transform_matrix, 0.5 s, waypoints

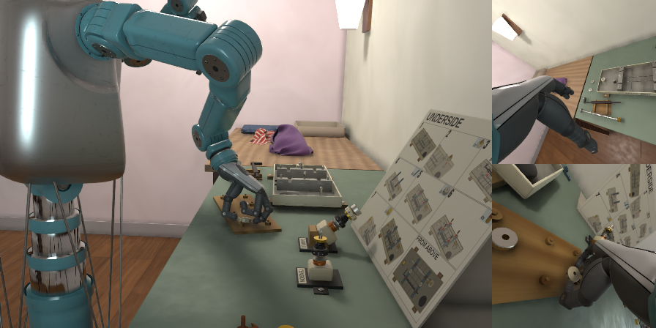R 248 -452 8, -24 -11 -96, 41 -91 0, 23, tips 17 20 106, 17 73 108, 7 43 74. L 464 -91 347, 0 0 -100, -100 0 0, 96, tips 15 12 123, 21 -106 124, 4 -106 125. Base. Camera -416 -1132 332, 69 70 -19, 72 -70 2
right matrix: 0.879 0.412 -0.241 0.248 0.398 -0.911 -0.107 -0.452 -0.263 -0.002 -0.965 0.008; gripper: 0.023; thumb: 0.017 0.020 0.106; index: 0.017 0.073 0.108; middle: 0.007 0.043 0.074
left matrix: 0.002 -1.000 -0.001 0.464 -1.000 -0.002 0.000 -0.091 0.000 0.001 -1.000 0.347; gripper: 0.096; thumb: 0.015 0.012 0.123; index: 0.021 -0.106 0.124; middle: 0.004 -0.106 0.125
base: 0.000 0.000 0.000

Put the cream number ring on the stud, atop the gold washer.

right matrix: 0.879 0.412 -0.240 0.248 0.398 -0.911 -0.107 -0.452 -0.263 -0.001 -0.965 0.008; gripper: 0.014; thumb: 0.017 0.025 0.106; index: 0.018 0.065 0.108; middle: 0.007 0.043 0.073
